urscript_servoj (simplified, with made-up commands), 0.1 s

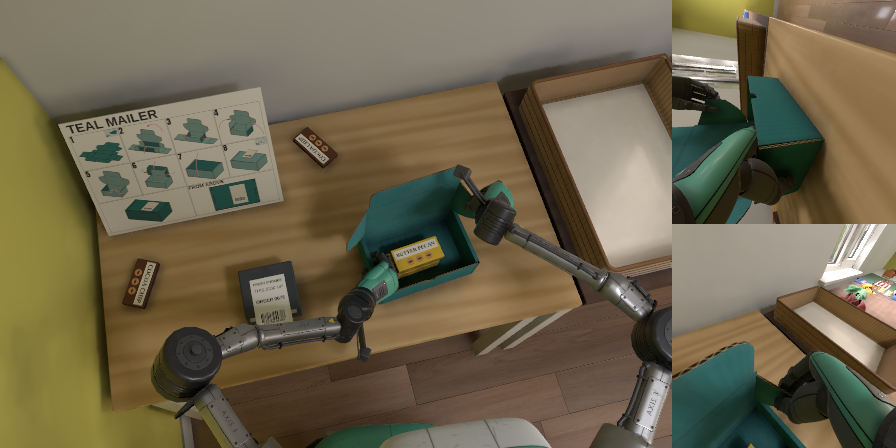R joints 104 38 -96 93 60 -81 118, 627 -138 974, 21 31 -93, 61 -78 -12, 0, tips 14 40 124, 20 52 125, 3 53 126, -12 53 122, -28 50 110. L joints 107 41 -128 117 9 -38 40, 529 71 838, 67 20 -72, -29 96 0, 4, tips 14 -36 124, 20 -55 125, 4 -55 125, -12 -55 122, -27 -55 109. Torso joints 229. Base. Camera 134 163 2121, 37 -1 -93, -3 -100 0
right: servoj([1.8226, 0.6580, -1.6670, 1.6232, 1.0410, -1.4150, 2.0679])
right: rq_move(255)
right: set_thumb([0.014, 0.040, 0.124])
right: set_index([0.020, 0.052, 0.125])
right: set_middle([0.003, 0.053, 0.126])
right: set_ring([-0.012, 0.053, 0.122])
right: set_little([-0.028, 0.050, 0.110])
left: servoj([1.8715, 0.7212, -2.2350, 2.0435, 0.1571, -0.6629, 0.6948])
left: rq_move(245)
left: set_thumb([0.014, -0.036, 0.124])
left: set_index([0.020, -0.055, 0.125])
left: set_middle([0.004, -0.055, 0.125])
left: set_ring([-0.012, -0.055, 0.122])
left: set_little([-0.027, -0.055, 0.109])
set_torso([0.229])
set_base([0.000, 0.000, 0.0000])

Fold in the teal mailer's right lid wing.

right: servoj([1.8197, 0.5681, -1.6565, 1.5623, 1.0524, -1.5445, 2.2262])
right: rq_move(253)
right: set_thumb([0.018, 0.068, 0.111])
right: set_index([0.020, 0.040, 0.120])
right: set_middle([0.004, 0.043, 0.121])
right: set_ring([-0.012, 0.048, 0.119])
right: set_little([-0.028, 0.051, 0.110])
left: servoj([1.8543, 0.7166, -2.2354, 2.0326, 0.1443, -0.6635, 0.7017])
left: rq_move(255)
left: set_thumb([0.019, -0.064, 0.112])
left: set_index([0.020, -0.042, 0.119])
left: set_middle([0.004, -0.049, 0.122])
left: set_ring([-0.012, -0.051, 0.120])
left: set_little([-0.027, -0.053, 0.108])
set_base([0.000, 0.000, -0.0002])
